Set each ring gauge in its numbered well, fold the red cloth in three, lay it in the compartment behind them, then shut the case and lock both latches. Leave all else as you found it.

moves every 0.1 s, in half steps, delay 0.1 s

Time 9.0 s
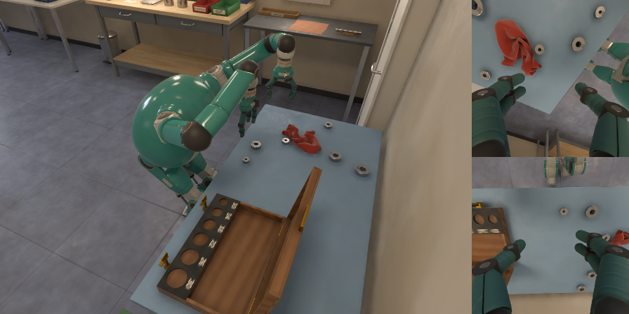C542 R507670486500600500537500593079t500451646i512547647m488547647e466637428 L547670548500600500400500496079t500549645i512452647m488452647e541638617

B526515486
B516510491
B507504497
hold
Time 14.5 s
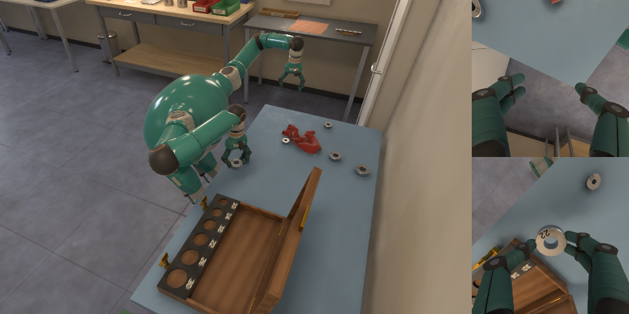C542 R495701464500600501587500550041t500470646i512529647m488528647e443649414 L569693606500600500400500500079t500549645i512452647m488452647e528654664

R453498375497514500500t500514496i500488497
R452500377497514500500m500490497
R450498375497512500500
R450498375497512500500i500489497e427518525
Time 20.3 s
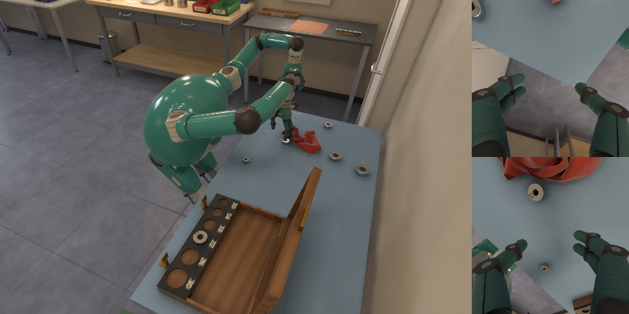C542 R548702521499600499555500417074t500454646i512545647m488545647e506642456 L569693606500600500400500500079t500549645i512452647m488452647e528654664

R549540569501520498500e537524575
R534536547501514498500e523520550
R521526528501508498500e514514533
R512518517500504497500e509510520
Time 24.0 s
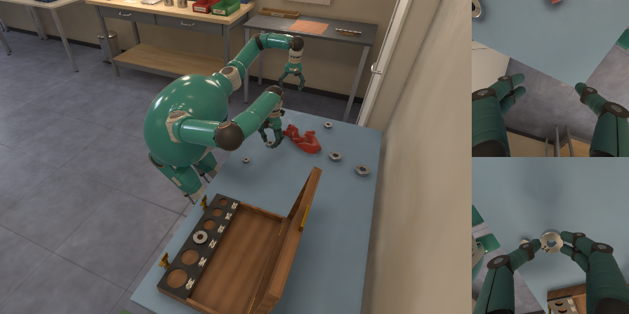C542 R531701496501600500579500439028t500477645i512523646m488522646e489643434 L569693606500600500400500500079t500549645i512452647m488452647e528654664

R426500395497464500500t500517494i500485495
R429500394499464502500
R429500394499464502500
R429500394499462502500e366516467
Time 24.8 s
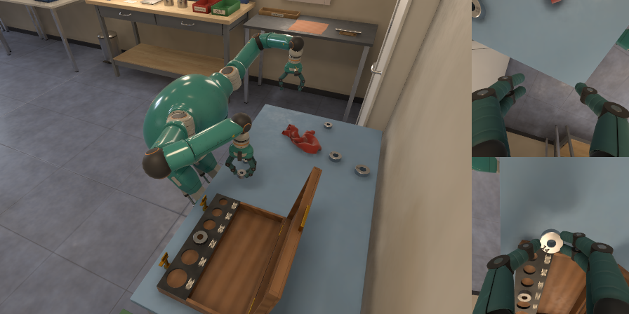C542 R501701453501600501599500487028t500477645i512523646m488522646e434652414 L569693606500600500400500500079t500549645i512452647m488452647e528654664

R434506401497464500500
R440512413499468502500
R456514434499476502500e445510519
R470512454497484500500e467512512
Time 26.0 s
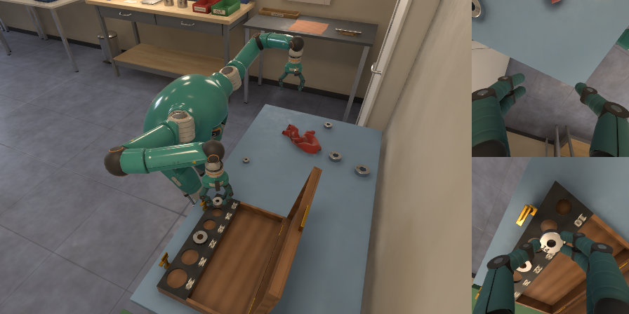C542 R479705421499600500597500525028t500477645i512523646m488522646e405656421 L569693606500600500400500500079t500549645i512452647m488452647e528654664

R493550505
R496546502
R499534502
R500520500
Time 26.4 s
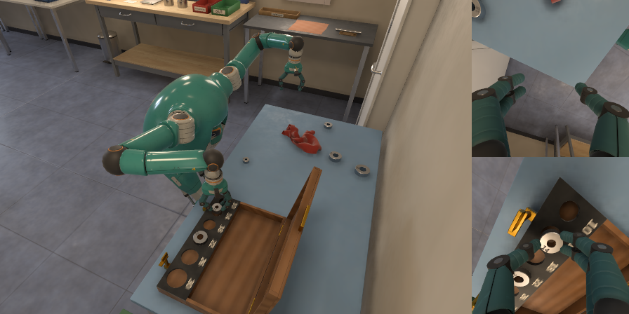C542 R478716422499600500597501526028t500477645i512523646m488522646e404656422 L569693606500600500400500500079t500549645i512452647m488452647e528654664

R500510500
R500506500
R500506500
R500506500
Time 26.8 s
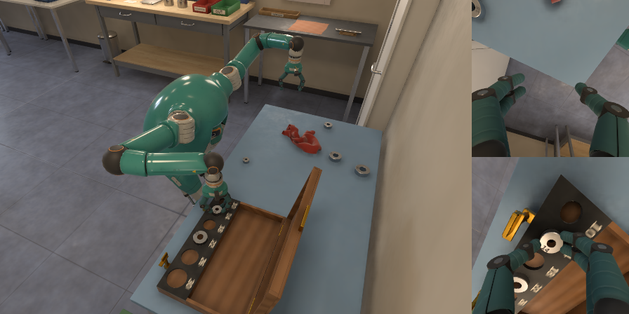C542 R478718422500600500597500526028t500477645i512523646m488522646e404656422 L569693606500600500400500500079t500549645i512452647m488452647e528654664

hold
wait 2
R500498500t500508498i500492498m500493498
R500496500t500499500i500499500m500499500
R500494500t500499500i500502500m500502500
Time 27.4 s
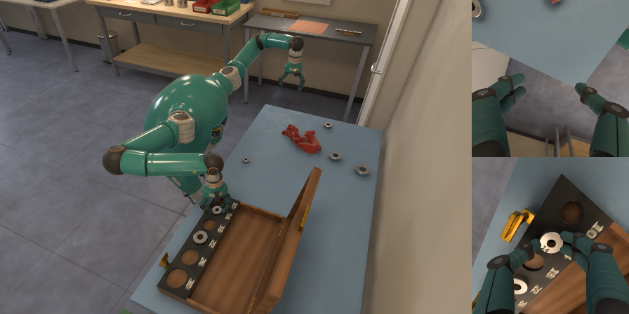C542 R478719422500600500597500526029t500477645i512523646m488522646e404656422 L569693606500600500400500500079t500549645i512452647m488452647e528654664

R500490500t500498500i500503500m500503500
R500460500t500498500i500504500m500504500
R500428500t500492500i500508500m500508500
R499414502t500487500i500512500m500513500
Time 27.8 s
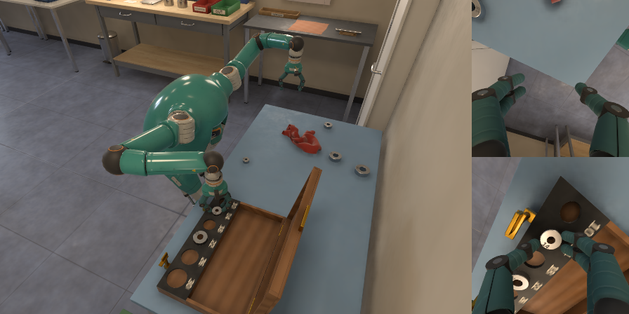C542 R478715422500600500597500526034t500474645i512525647m488525646e403656422 L569693606500600500400500500079t500549645i512452647m488452647e528654664

R499416502i500511500e511504493
R500448500m500508500
R500482500500500500500
hold
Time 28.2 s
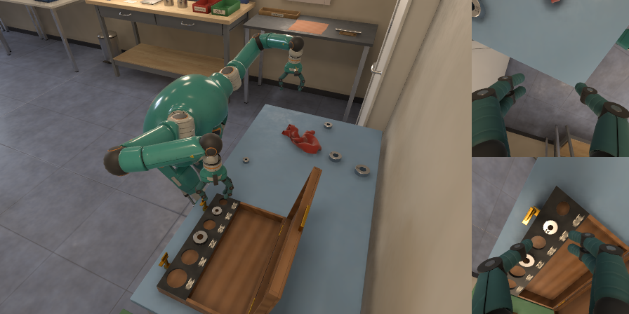C542 R478699422500600500597500526057t500462645i512537647m488536646e405656421 L569693606500600500400500500079t500549645i512452647m488452647e528654664

hold
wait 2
B499499497
B499497488
B499494474
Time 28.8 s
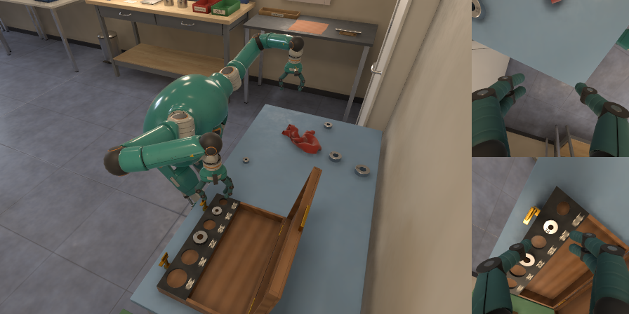C542 R477699422500600500597500525059t500461645i512538647m488538646e404656421 L569693606500600500400500500079t500549645i512452647m488452647e528654664

B498491461
B497488449
B497486440
B497485433
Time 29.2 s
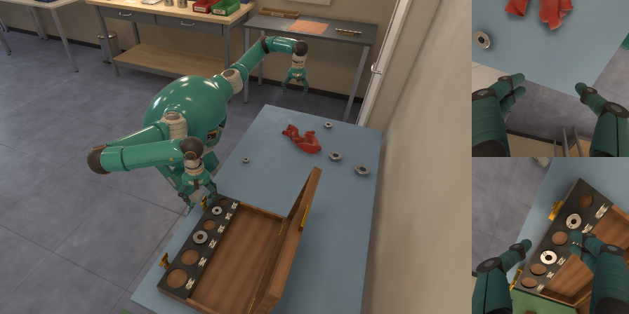C542 R464699417500600500599500517059t500461645i512538647m488538646e388656423 L572693592500600500400500509079t500549645i512452647m488452647e537654651

B496484428
B496483426
B496483426
B496484430
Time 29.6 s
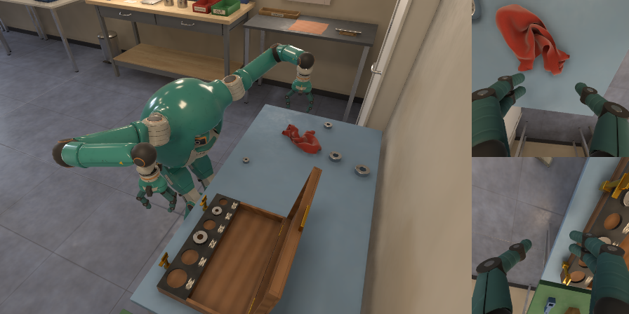C542 R431699410500600500600500496059t500461645i512538647m488538646e356656432 L572693559500600500405500530079t500549645i512452647m488452647e551654623

B496485436
B497487444
B497490454
B498493466
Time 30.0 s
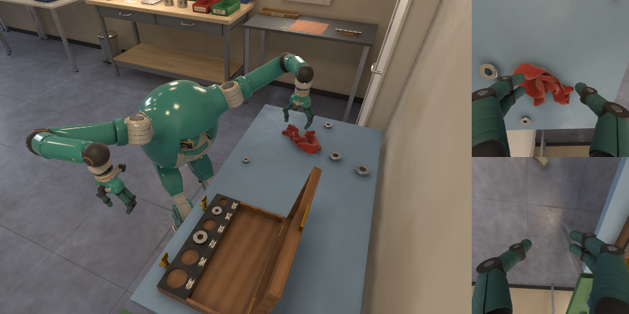C542 R396699410500600500597500475059t500461645i512538647m488538646e330656446 L566693526500600500413500549079t500549645i512452647m488452647e558654595

B499495479
hold
hold
hold
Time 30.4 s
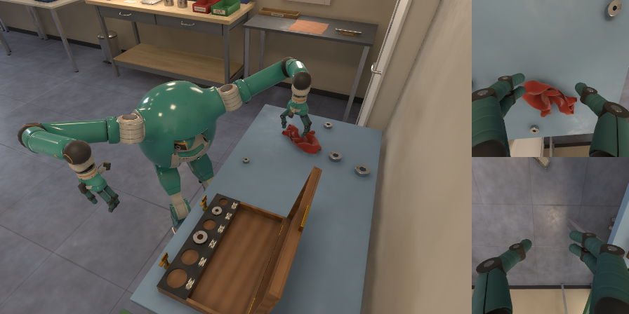C542 R382699413500600500594500467059t500461645i512538647m488538646e321656453 L561693513500600500417500556079t500549645i512452647m488452647e559654584

hold
hold
R506500505t500499500i500501500 L503500503
R548502533t500495500i500504500m500504500 L527500515
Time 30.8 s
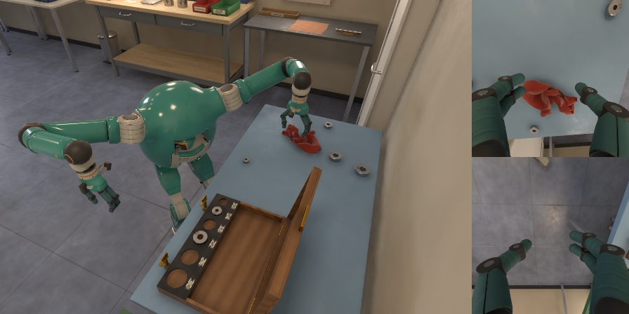C542 R382699412500600500594500467059t500461645i512538647m488538646e321656452 L561693513500600500417500556079t500549645i512452647m488452647e559654585

R592502564500498500500 L554498529
R611502579500496500500 L564498535
R612502581t500499500 L560500534
R612502581503498500500 L536500519
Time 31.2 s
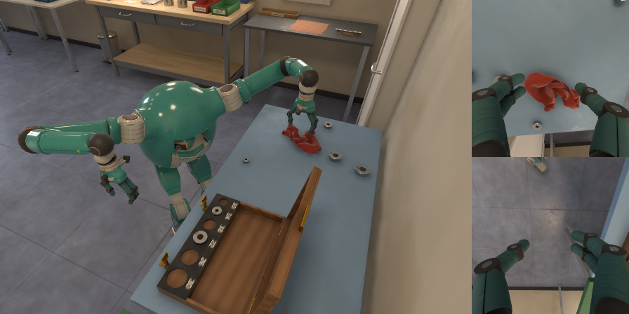C542 R398699424499600499595500468067t500457645i512541647m488541646e328654443 L570692518500600500417500556079t500549645i512452647m488452647e558655589

R614502579504498498500e607476412 L512500507
R614504579503498497500e623472421
R614502582501498498500e641468430 L500500500
R614502582
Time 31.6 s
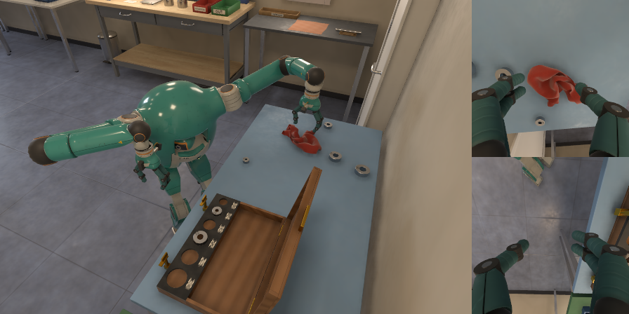C542 R422700441499600499595500469067t500457645i512541647m488541646e350649424 L575692521500600500417500556079t500549645i512452647m488452647e557654590

R615502580501496498500
R612502581
R612502581503498497500e660476505
R614502579503498497500e651478522
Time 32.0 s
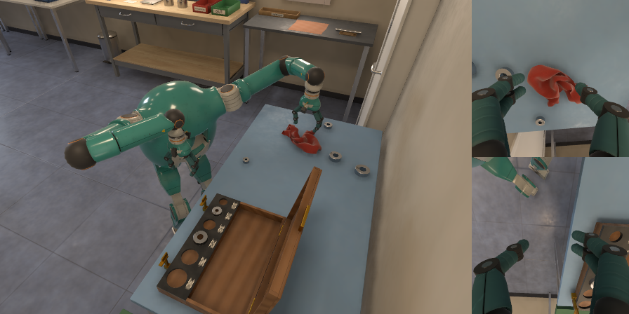C542 R447700458499600499596501472067t500457645i512541647m488541646e386643416 L575692521500600500417500556079t500549645i512452647m488452647e557655590

R614502579501498498500e644480537
R612502581501498498500e638486550
R614502579501498498500e628492559
R614502579501496498500e618498567
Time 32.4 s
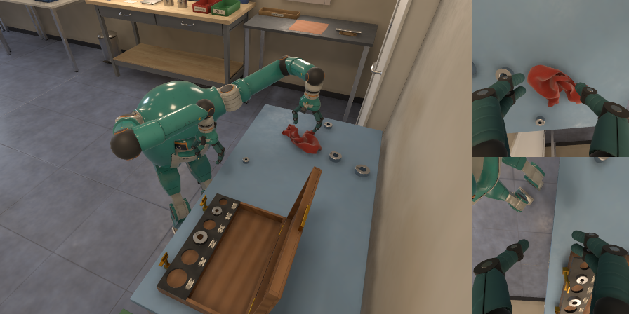C542 R468701473499600500596501473067t500457645i512541647m488541646e418639423 L575692521500600500417500556079t500549645i512452647m488452647e557655590

R612508578e609504575
R606524573e596514575
R595540564500498497500e583526569
R572542547
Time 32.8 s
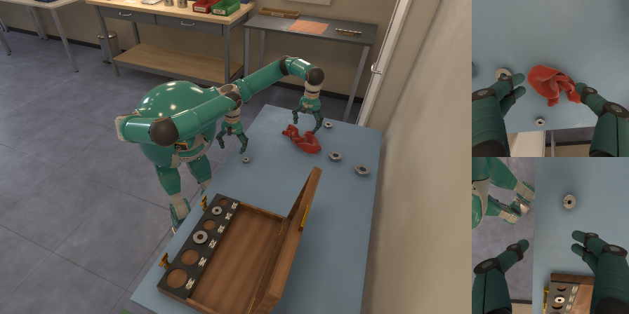C542 R492702491499600500597501475067t500457645i512541647m488541646e443640439 L575692521500600500417500556079t500549645i512452647m488452647e557655590

R550536531
R533526517
R521516509
R511508506
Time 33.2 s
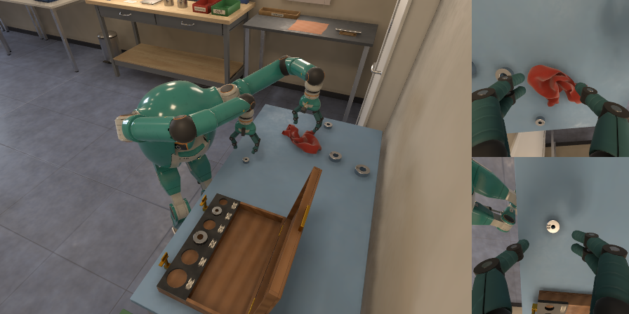C542 R506711500499600500597501476067t500457645i512541647m488541646e453646449 L575692521500600500417500556079t500549645i512452647m488452647e557655590

hold
hold
hold
R500532497t500509500i500492500m500491500
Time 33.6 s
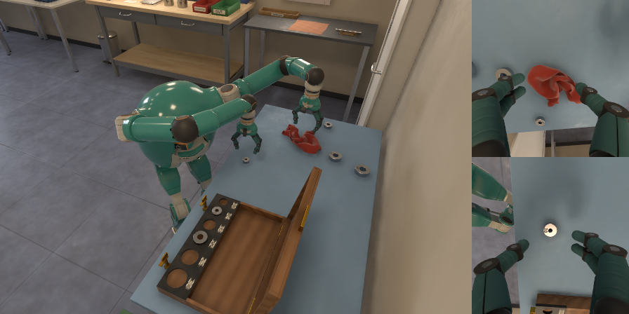C542 R508712502500600500597500476067t500457645i512541647m488541646e454646450 L575692521500600500417500556079t500549645i512452647m488452647e557655590

R500562497t500512500i500488500m500488500
R498564499t500512500i500488500m500488500e507526495
R498548499t500512500i500488500m500488500
R500534500t500512500i500488500m500488500
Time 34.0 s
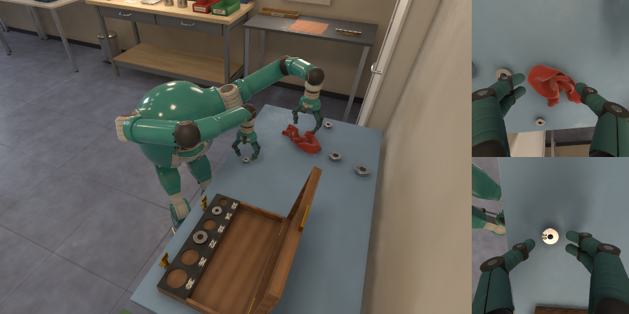C542 R507723501500600500597500476046t500468645i512531647m488531646e456651449 L575692521500600500417500556079t500549645i512452647m488452647e557655590

R500526500t500511500i500488500m500489500
R500516500t500508498i500494499m500495499
Rt500499500i500497500m500498500
R500500500t500507498i500494498m500496499
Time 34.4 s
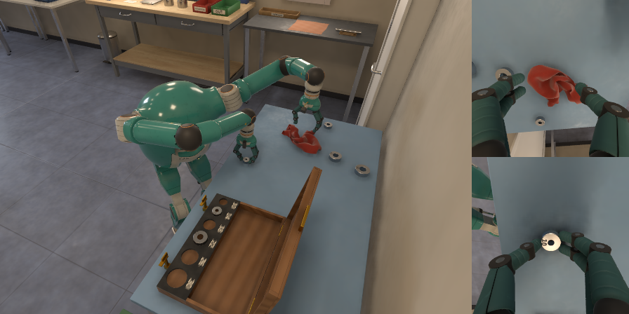C542 R507728501500600500597500476025t500478645i512521647m488521646e457654449 L575692521500600500417500556079t500549645i512452647m488452647e557655590

Rt500517494i500486495m500488496
Rt500527488i500479492m500480493
Rt500527487i500477491m500480492
Rt500521490i500481493m500484494
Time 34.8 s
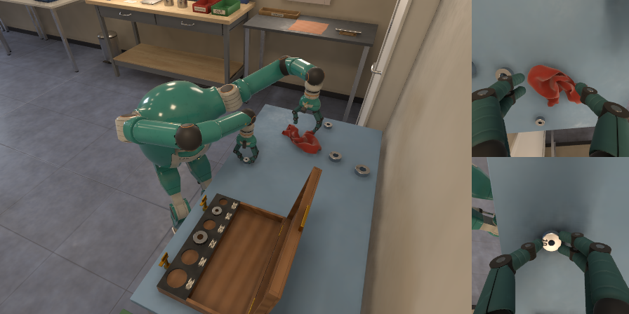C542 R507728501500600500597500476022t500481645i512520646m488519646e456654449 L575692521500600500417500556079t500549645i512452647m488452647e557655590

Rt500515494i500485495m500488496
Ri500486496m500489497
Rt500514495
R498490499i500487496 L506502505500498500500
R498446493500498500500 L535508537500492500500
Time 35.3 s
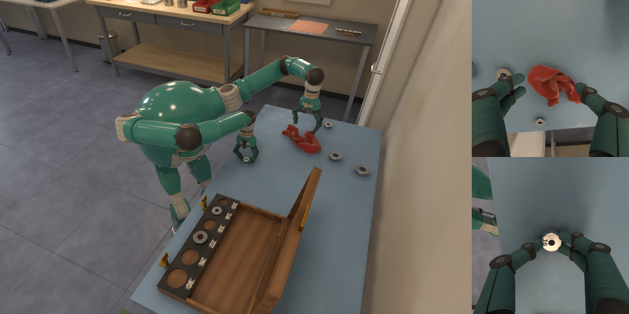C542 R507728501500600500597500476022t500480645i512520647m488519646e456654449 L575692521500600500417500556079t500549645i512452647m488452647e557655590

R494400482500496500500t500514495m500490497 L565516572500486500500
R486384460500492500500t500513496i500488496e460444477 L576518590500482500500e473510545
R477398437500488500500t500515494i500487495m500489496e448452462 L579520589500482500500e476510538
R469434409500480500500t500516494i500486495m500488496e438476443 L579520587500482500500e481506529
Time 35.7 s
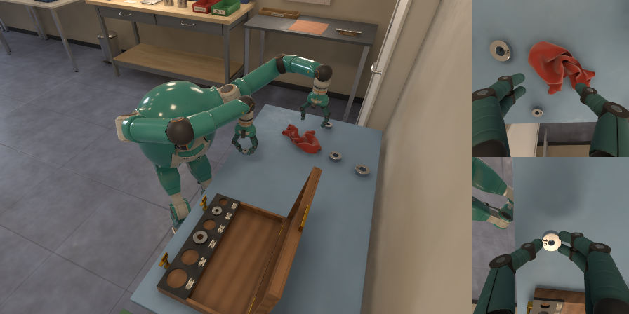C542 R505708495500600500598500480023t500480645i512520647m488519646e451646446 L588696536500600500412500547079t500549645i512452647m488452647e553656597

R463468388500476500500t500518493i500485495m500487495e431498430 L579522589501482498500e485502521
R459490380500474500500t500517493e428514427 L578526588501482498500e488502514
R458498379500474500500e426518433 L576530584501482498500e496502505
R459502377499474502500i500486495m500488496e425522440 L568536578501484498500
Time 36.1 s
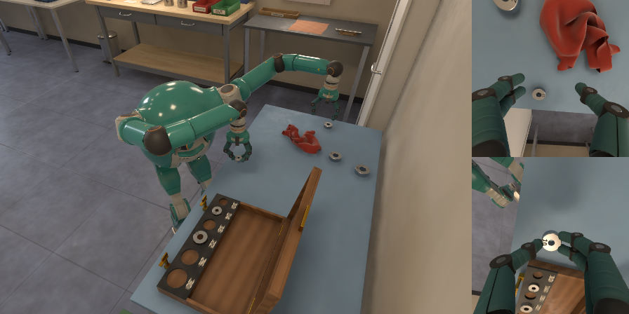C542 R497701471501600501600499498022t500480645i512520646m488519646e436644431 L605701556499600500406499534079t500549645i512452647m488452647e549656602

R461502379497474500500e426522449 L558542564500486497500
R461508387497476500500e429522457 L543538546500490497500
R464514397497478500500e439518467 L528528531501494498500
R473516420500484500500 L519518518501496498500
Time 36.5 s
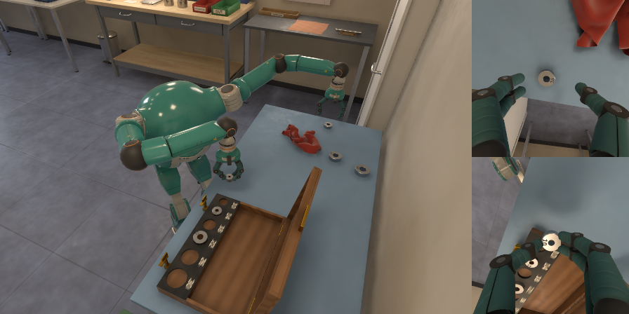C542 R488702446500600500599500517022t500480645i512520646m488519646e420649419 L617709568500600499403500526079t500549645i512452647m488452647e550657601

R481514445500488500500 L513512513
R488510464499492502500
R492506478499496502500t500516494
R496504489 L500502500
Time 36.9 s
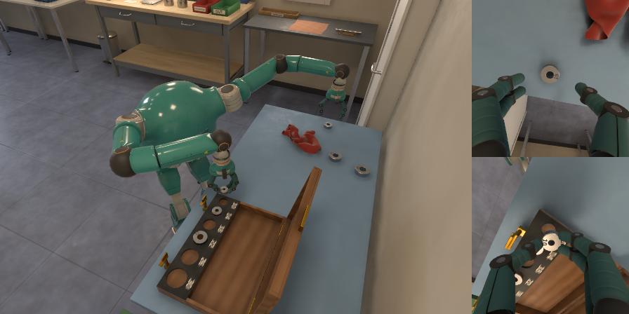C542 R484705434500600500597500525022t500480645i512520646m488519646e412652416 L619711571500600500403500524079t500549645i512452647m488452647e551657600

L500500500500498500500
L500500500
hold
hold
hold
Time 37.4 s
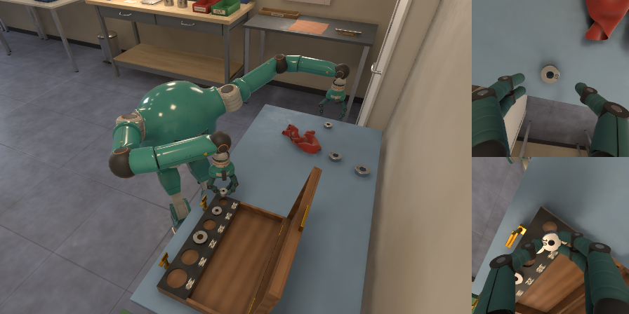C542 R484706433500600500597500525022t500480645i512520646m488519646e412653415 L619712571500600500403500524079t500549645i512452647m488452647e551657600

R502498501
hold
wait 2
R497520500
R496542502
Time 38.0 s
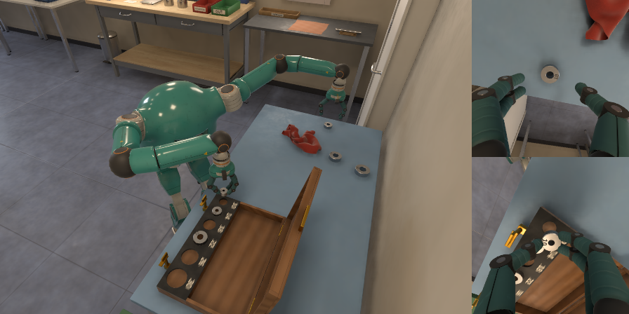C542 R484705434500600500597500525022t500480645i512520646m488519646e412653415 L619712571500600500403500524079t500549645i512452647m488452647e551657600

R497550500
R497546500
R499534502
R500520500
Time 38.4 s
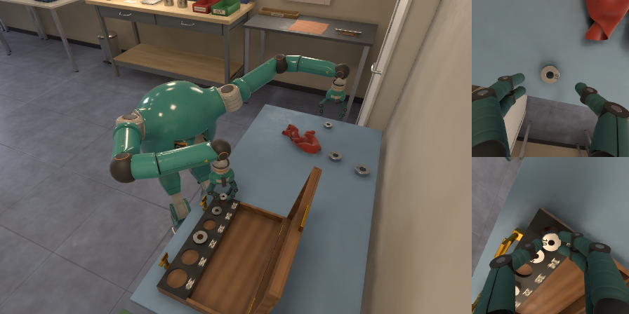C542 R483715434500600500597500525022t500480645i512520646m488519646e412658414 L619712571500600500403500524079t500549645i512452647m488452647e551657600

R500510500
R500508500
R500506500
R500506500
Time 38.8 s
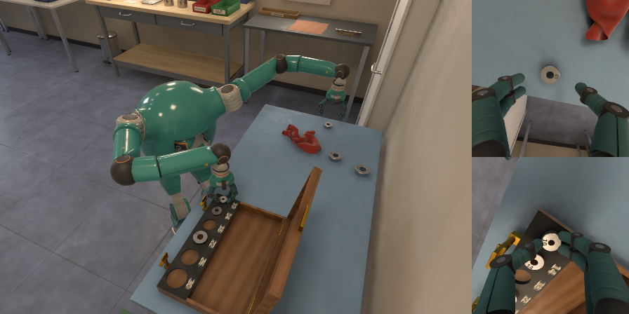C542 R483718434500600500597500525022t500480645i512520646m488519646e412659413 L619712571500600500403500524079t500549645i512452647m488452647e551657600

hold
hold
L502532501t500494500i500504500m500504500
L503564503t500487500i500512500m500512500
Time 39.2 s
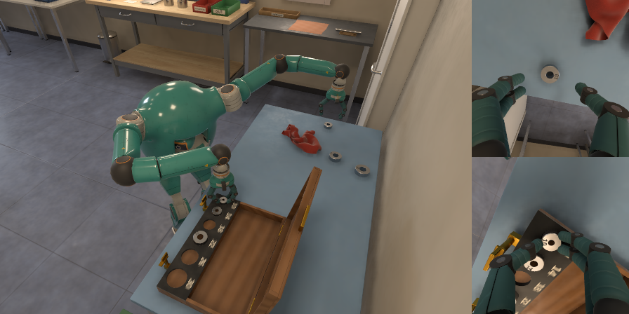C542 R483719434500600500597500525022t500480645i512520646m488519646e412660413 L619712571500600500403500524079t500549645i512452647m488452647e551657600

L503564503i500512500m500512500
L502548501t500488500i500512500m500512500
L500536500t500489500i500512500m500512500
L500526500t500489500i500512500m500512500
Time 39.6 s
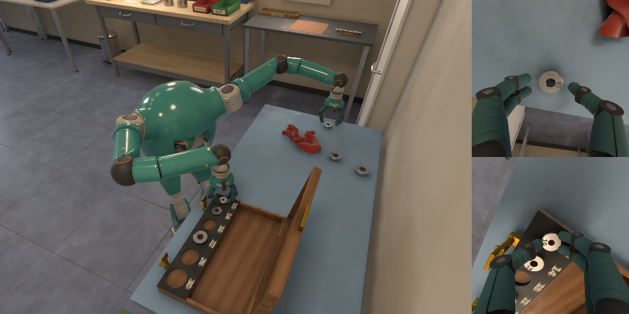C542 R483719434499600500597500525022t500480645i512520646m488519646e412660413 L619724571500600500403500524056t500536645i512463647m488463647e551658600

L500514500t500497500i500503500m500503500
Lt500486497i500510498m500510498
L500500500t500476491i500517495m500517495
Lt500471487i500522492m500523492
